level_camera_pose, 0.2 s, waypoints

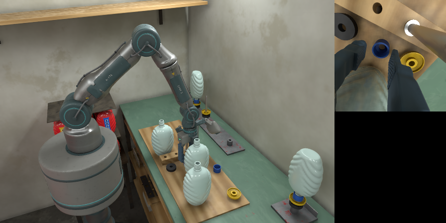R 79 813 990, 2 100 -4, 86 0 52, 46. Base. Camera 867, -2 49 87, 100 5 0
R520703498502600496586500552046 B500500500

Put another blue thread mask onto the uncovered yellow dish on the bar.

R520709497502600496586500552046
